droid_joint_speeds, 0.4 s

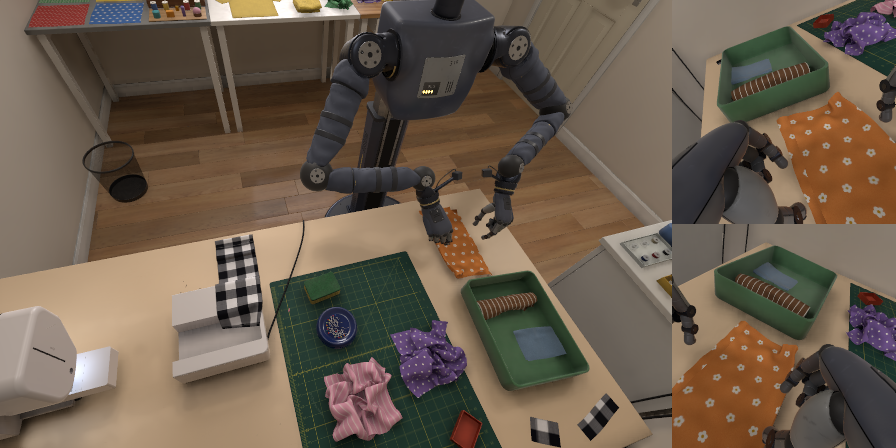R joints 36 33 -79 117 6 -68 91, 416 -8 809, -1 32 -95, 100 2 0, 25, tips 15 19 125, 15 74 126, 7 44 74, -10 40 66, -22 39 59. L joints 23 54 -63 120 14 -49 78, 423 140 802, -1 -34 -94, -100 3 0, 26, tips 15 -19 124, 15 -75 125, 6 -44 74, -10 -40 66, -21 -40 60. Torso joints 729. Base. Camera 874 -573 1677, -54 23 -81, 28 96 8

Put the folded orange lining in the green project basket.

[-0.06, -0.07, -0.03, -0.14, -0.09, 0.08, 0.03, 0.74, 0.000, 0.000, 0.000, 0.000, 0.000, 0.000, 0.000, 0.000, 0.000, 0.000, 0.000, 0.000, 0.000, 0.000, 0.000, -0.05, -0.16, -0.03, -0.18, -0.12, 0.04, 0.01, 0.74, 0.000, 0.000, 0.000, 0.000, 0.000, 0.000, 0.000, 0.000, 0.000, 0.000, 0.000, 0.000, 0.000, 0.000, 0.000, 0.000, 0.000, 0.000, 0.000]
